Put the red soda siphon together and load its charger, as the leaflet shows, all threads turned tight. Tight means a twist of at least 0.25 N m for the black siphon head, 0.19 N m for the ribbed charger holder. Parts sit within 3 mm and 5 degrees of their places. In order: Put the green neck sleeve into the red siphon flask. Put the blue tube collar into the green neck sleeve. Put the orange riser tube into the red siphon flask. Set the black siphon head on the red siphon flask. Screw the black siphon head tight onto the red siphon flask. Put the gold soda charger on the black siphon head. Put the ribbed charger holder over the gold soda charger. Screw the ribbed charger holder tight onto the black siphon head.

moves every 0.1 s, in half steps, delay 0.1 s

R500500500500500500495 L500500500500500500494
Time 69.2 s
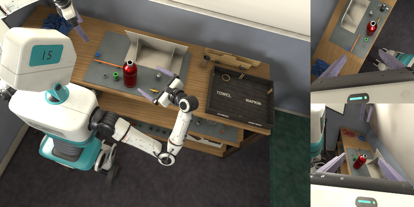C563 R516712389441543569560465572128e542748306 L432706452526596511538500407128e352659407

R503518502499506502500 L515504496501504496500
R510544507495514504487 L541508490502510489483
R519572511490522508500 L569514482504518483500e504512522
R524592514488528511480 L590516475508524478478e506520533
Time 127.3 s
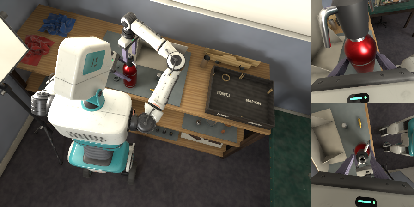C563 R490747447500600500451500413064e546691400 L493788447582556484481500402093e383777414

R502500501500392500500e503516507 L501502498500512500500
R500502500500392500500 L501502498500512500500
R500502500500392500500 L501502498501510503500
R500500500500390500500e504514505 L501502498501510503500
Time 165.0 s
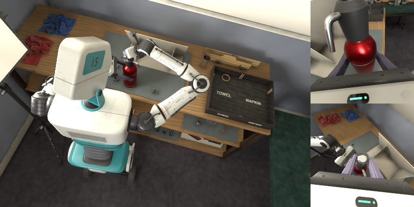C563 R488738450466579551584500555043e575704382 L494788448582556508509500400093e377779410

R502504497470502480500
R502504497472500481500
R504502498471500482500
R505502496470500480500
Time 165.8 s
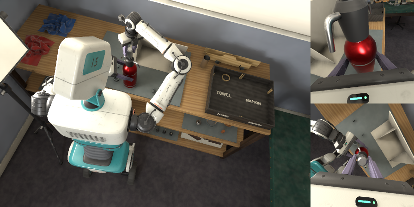C563 R489739448493599510584500555043e551694398 L494788448582556508509500400093e377779410

R501500498488500492500
R501500498495500497500
R501500498
hold
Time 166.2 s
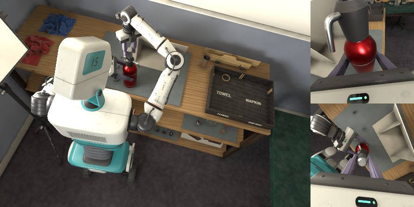C563 R489738447500600500584500555043e545693401 L494788448582556508509500400093e377779410

hold
R502498501
R502498501501500498460
R502500501501500498460
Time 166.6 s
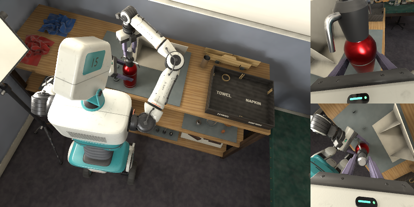C563 R490738447500600500584500555043e545693401 L494788448582556508509500400093e377779410

R500500500500500500460
hold
hold
R502500501500500500490
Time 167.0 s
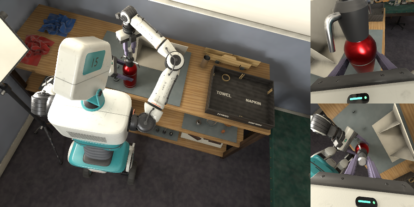C563 R490738447500600500584500555034e545693401 L494788448582556508509500400093e377779410

R502500501500502500490
R502500501500516500490e502492494
R502502501500530500500
R500502500500534500500
R500502500500534500500
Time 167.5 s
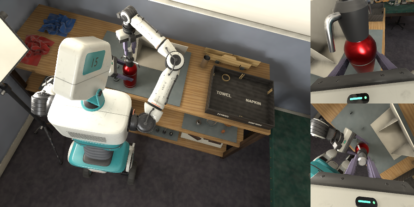C563 R490738447500600500589500545033e545692401 L494788448582556508509500400093e377779410

R500502500500534500500
R502500501500536500500
R502500501500536500500e499490494
R502502501500534500500
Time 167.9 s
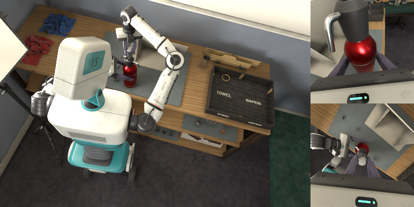C563 R490738447500600500598500520033e545691400 L494788448582556508509500400093e377779410

R500502500500534500500
R502500501500536500500
R502500501500534500500
R502500501500540500500e496490495
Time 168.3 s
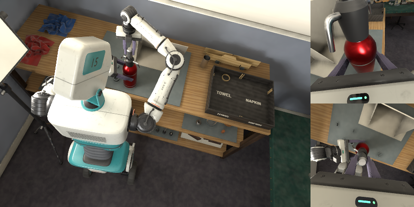C563 R490738447500600500600500493033e544689400 L494788448582556508509500400093e377779410

R500502500500564500500
R500502500500590500500e497482491
R500502500500604500500
R500502500500606500500e494478488
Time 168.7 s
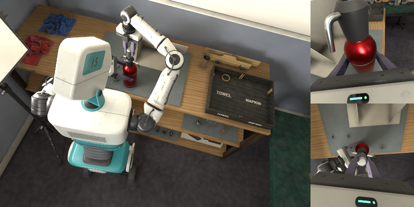C563 R490738447500600500585500447033e544687398 L494788448582556508509500400093e377780410

R500502500500604500500
R500500500500606500500
R502500501500606500500e492480487
R501500503500606500500
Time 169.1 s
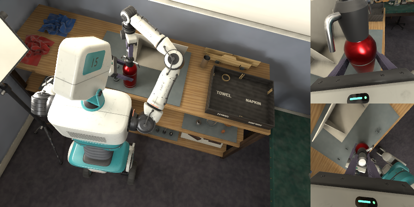C563 R490738447500600500521500402033e543683396 L494788448582556508509500400093e377779410

R499500502500606500500e490476486
R500500500500604500500
R500500500500604500500e489476485
R502500501500606500500
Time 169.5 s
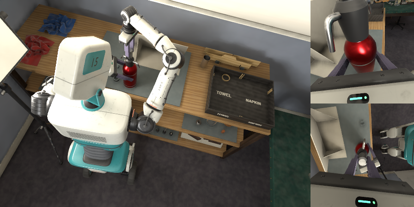C563 R490738447500600500436500423033e540677392 L494788448582556508509500400093e377779410

R499500502500606500500e484478484
R501500503500606500500e490488490
R502500501500606500500
R502500501500606500500e501500498
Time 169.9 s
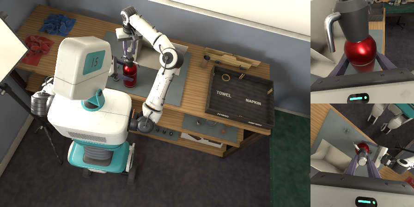C563 R490738447500600500401500483033e538674390 L494788448582556508509500400093e377779410

R500500500500606500500e503504502
R502500501500604500500
R502500501500604500500e502500501
R500500500500606500500
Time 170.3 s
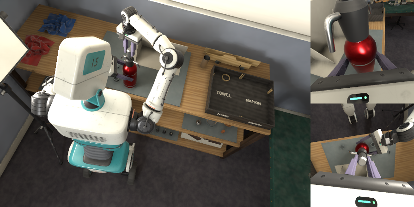C563 R490738447500600500419500559033e538673389 L494788448582556508509500400093e377779410

R502500501500606500500e500500500
R500500500500598500510e502502501
R501500503500562500500
hold
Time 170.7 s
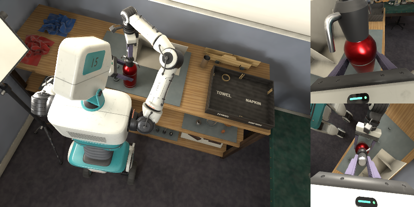C563 R490738447500600500484500599033e538673389 L494788448582556508509500400093e377779410

R500500500
R498500499500498500500
R500500500500484500500
R500502500500470500500
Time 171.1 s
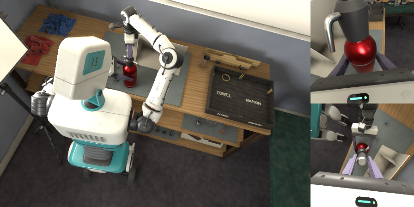C563 R490738448500600500494500600043e538673389 L494788448582556508509500400093e377779410

R500502500500466500500
R500500500500464500500
R500500500500464500500
R500500500500460500500
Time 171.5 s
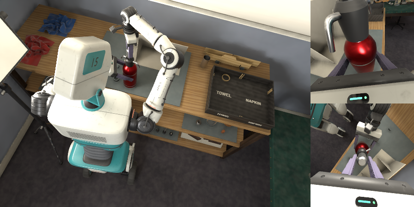C563 R490738448500600500469500595043e539675391 L494788448582556508509500400093e377779410

R500500500500436500500e507512507
R500500500500408500500
R500502500500396500500
R502500501500394500500e510520514
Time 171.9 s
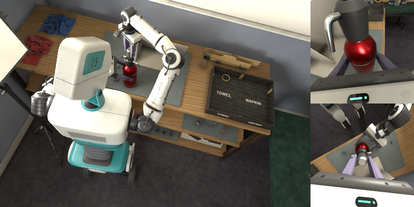C563 R490738447500600500428499569043e541678393 L494788448582556508509500400093e377779410

R500500500500394500500
R500500500500394500500e505518513
R500502500500392500500
R500500500501392498500
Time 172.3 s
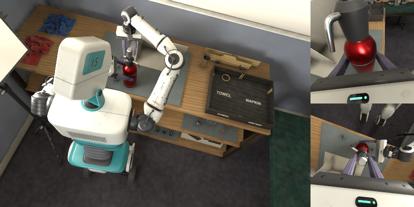C563 R490739447499600500400499495043e543683396 L494788448582556508509500400093e377779410

R500500500501394498500e502518511
R499500502500394500500
R500500500500394500500e500516510
R502502501500394500500
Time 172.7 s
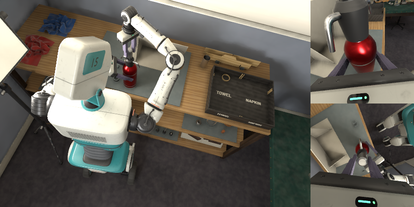C563 R490738447499600500435500424043e544688398 L494788448582556508509500400093e377779410

R500500500500394500500
R500500500500394500500e499512509
R500500500501392498500
R500500500501392498500e498504503
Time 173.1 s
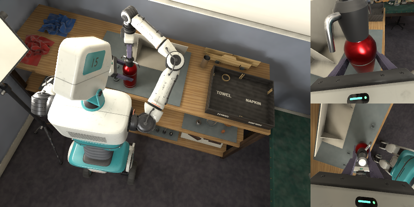C563 R490738447500600499510499401043e545692401 L494788448582556508509500400093e377780410

R499502502500394500500e498498499
R501500503500394500500
R502500501500394500500e501496498
R500500500500394500500e501492496
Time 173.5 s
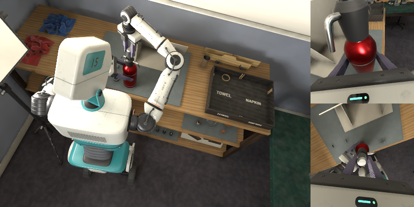C563 R490739448500600500585499448043e544692401 L494788448582556508509500400093e377779410

R500500500500392500500
R500502500500400500500
R502500501500438500500e502508504
hold
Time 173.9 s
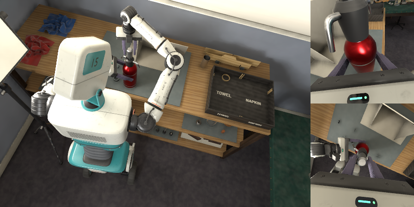C563 R490739447501600500599499514043e545694402 L494788448582556508509500400093e377780410

R500500500
R500502500500500500460
R500500500500500500460
R499500502500500500460
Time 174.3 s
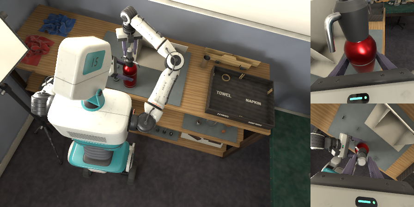C563 R490739447501600500597499524043e545694402 L494788448582556508509500400093e377779410

hold
R500500500500500500460
hold
hold
hold
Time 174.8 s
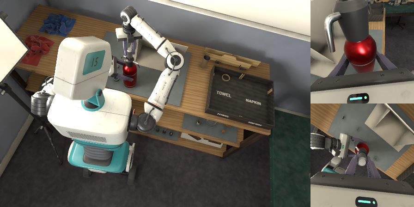C563 R490738448501600500597499524033e545694402 L494788448582556508509500400093e377779410

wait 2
R500500500500546500500e497474486
R500500500500592500500e496464481
R500500500500606500500
R500500500500606500500e498480489
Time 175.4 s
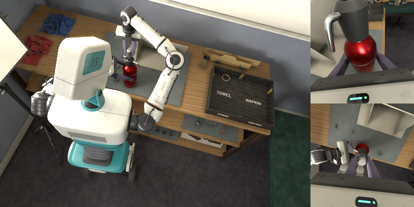C563 R490739448500600500598500480033e544690400 L494788448582556508509500400093e377779410

R500500500500606500500
R500500500500606500500e496480488
R500500500500608500500
R500500500500608500500e495480487
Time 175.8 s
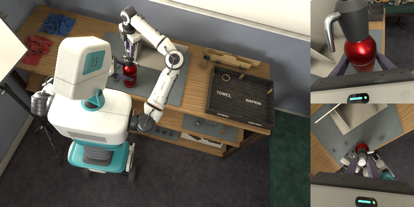C563 R490739447500600500553500415033e544686398 L494788448582556508509500400093e377779410

R500500500500606500500
R499500502500606500500e492478487
R499500502500606500500
R499500502500608500500
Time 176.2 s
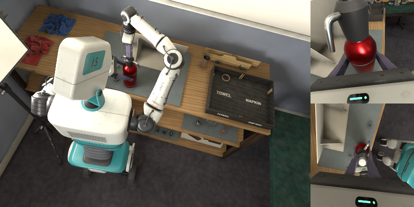C563 R490739447500600499474499403033e542681395 L494788448582556508509500400093e377779410

R499500502500608500500
R499500502500606500500e492482487
R500500500500606500500
R502500501500606500500e488476482
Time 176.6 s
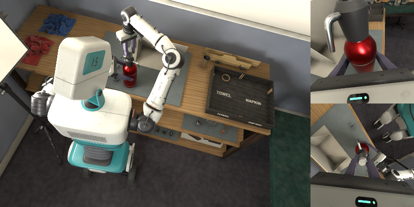C563 R490739447500600500412500452033e541678393 L493788448582556508509500400093e377779410

R501500503500606500500
R501500503500608500500
R502500501500608500500e498498496
R502500501500606500500e504504501
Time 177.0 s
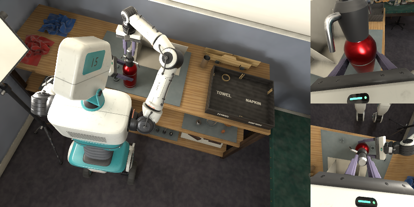C563 R490739447500600500405500531033e538673390 L494788448582556508509500400093e377779410

R502500501500606500500e500500500
R502500501500608500500e502500501
R502500501501608498500e500500500
R502500501500600500510e502502501
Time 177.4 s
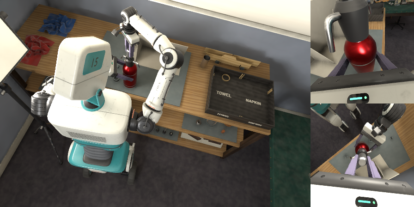C563 R490739447500600500457500591033e538674390 L494788448582556508509500400093e377779410

R502500501500562500500
hold
hold
R500500500500500500500
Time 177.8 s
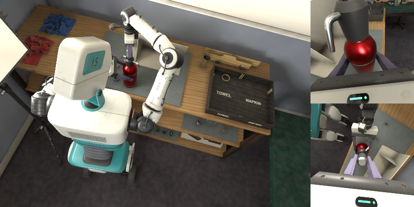C563 R490739448500600500494500600043e538674390 L493788448582556508509500400093e377779410

R500500500
R500500500500492500500
R500500500500454500500
R500502500500414500500
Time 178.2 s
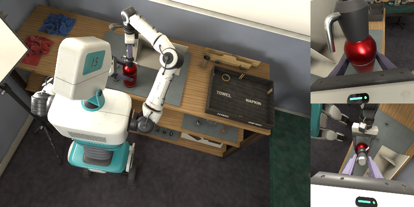C563 R490739448500600500487500599043e538674390 L494788448582556508509500400093e377779410

R500502500500394500500e514522515
R500500500500392500500
R500500500500392500500
R500500500500392500500e510520514
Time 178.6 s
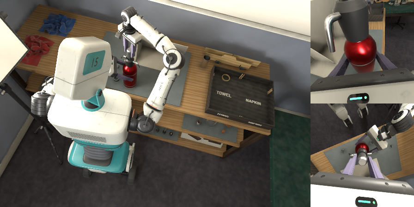C563 R490739447499600500421499561043e541679393 L494788448582556508509500400093e377780410

R499500502500392500500
R500500500501392498500
R500502500500392500500e505520511
R500500500500392500500
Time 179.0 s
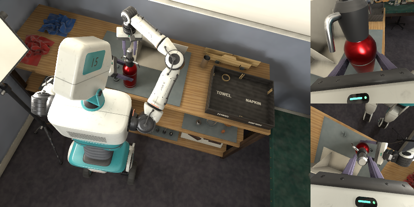C563 R490739447499600500401500483043e544684396 L494788448582556508509500400093e377779410

R500500500500392500500
R500500500500392500500e502516511
R500502500501392498500
R500500500501392498500
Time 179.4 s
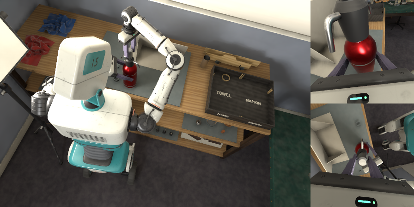C563 R490739447499600500455500411043e545689399 L494788448582556508509500400093e377780410

R502500501500392500500e500516510
R499500502500392500500
R500500500500390500500e499514509
R500502500500390500500e497498501
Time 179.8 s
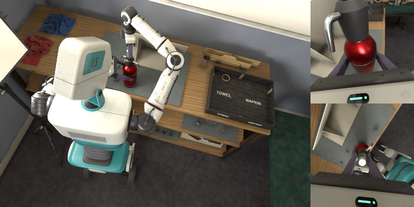C563 R490739447500600499535500406043e545693401 L494788448582556508509500400093e377780410

R500500500500392500500
R500500500500392500500e499502502
R501502503500392500500e499492497
R500500500500400500500
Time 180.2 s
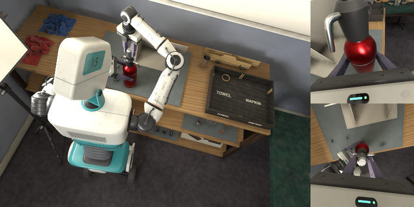C563 R490739447500600499588499453043e545693401 L494788448582556508509500400093e377780410

R500498500502438501500
R502500501502478501500
hold
R500502500500500500460
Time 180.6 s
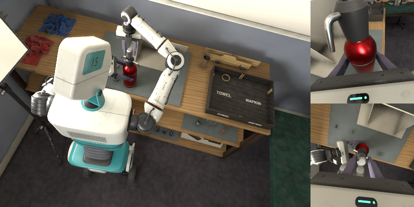C563 R490739448500600500599500490043e545693401 L494788448582556508509500400093e377779410

R500502500498502499460
R500500500498502499460
R499500502500500500500
R499500502502500501460
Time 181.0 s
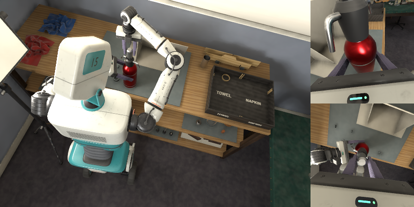C563 R490739447500600499599499489034e545693402 L494788448582556508509500400093e377779410

R500500500500500500490
R500500500500500500490
R500500500500500500490
hold
hold
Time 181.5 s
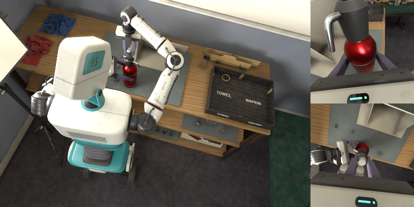C563 R490739447500600500599500489033e545693402 L494788448582556508509500400093e377779410

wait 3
R502500501500546500500e500488493
R500500500500592500500
R500500500500608500500e498480489
R500500500500608500500
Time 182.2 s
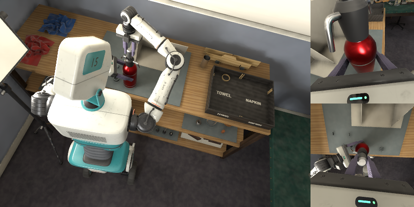C563 R490739447500600500590500456033e545692401 L494788448582556508509500400093e377779410

R500500500500608500500e498480489
R500500500500608500500
R500500500500608500500e495480489
R500500500500608500500
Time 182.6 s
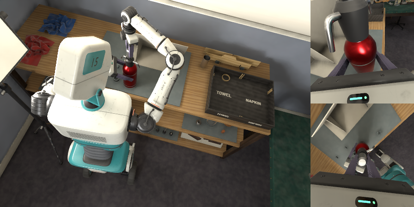C563 R490739447500600500529500404033e544687398 L494788448582556508509500400093e377779410

R499500502500608500500e494480488
R499500502500608500500
R499500502500608500500e492478487
R500500500500608500500
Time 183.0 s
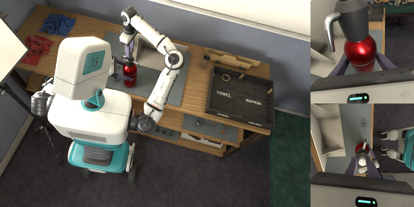C563 R490739447500600500450500414033e543683396 L493788448582556508509500400093e377779410

R500500500500608500500e489476485
R501500503500608500500
R501500503500610500500e486476485
R501500503500610500500
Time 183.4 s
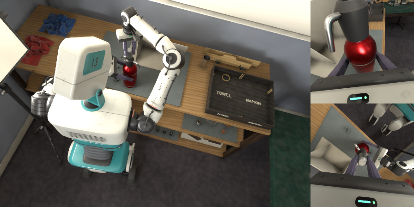C563 R490739447500600500402500478033e541678393 L493788448582556508509500400093e377779410

R500500500500608500500e484476484
R502500501500608500500e491488489
R502500501500608500500
R502500501500608500500e500500500
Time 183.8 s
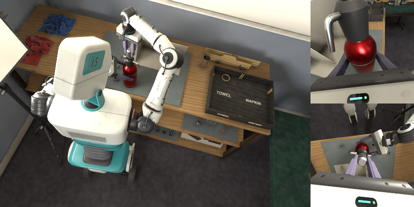C563 R490739447500600500418500557033e538674390 L494788448582556508509500400093e377780410

R502500501500608500500e505506506
R502500501500602500510
R502500501500564500500
hold
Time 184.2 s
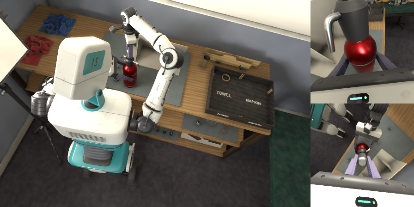C563 R490739447500600500484500599033e538674390 L494788448582556508509500400093e377779410

hold
R502500501500500500500
hold
R500500500500492500500
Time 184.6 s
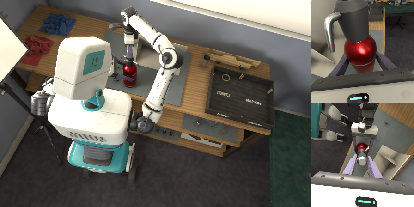C563 R490739448500600500494500600043e537673389 L493788448582556508509500400093e377780410

R498500499500454500500
R498500499500416500500
R502502501500400500500e516522516
R501502503500396500500
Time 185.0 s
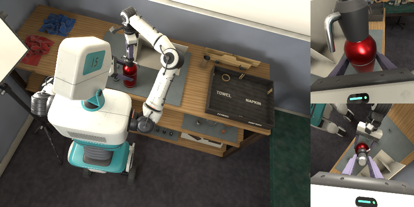C563 R490739447500600500462500592043e540676391 L494788448582556508509500400093e377780410

R500500500500394500500e511522515
R500500500500394500500
R500500500500396500500e508520513
R500500500500396500500
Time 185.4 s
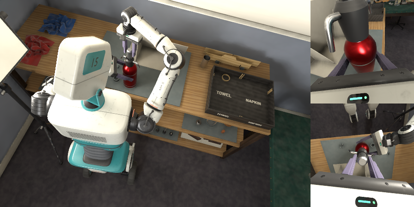C563 R490739448499600500407499537043e543681394 L494788448582556508509500400093e377779410

R500500500500396500500
R500502500500396500500e504518512
R500500500501394498500
R500500500501394498500
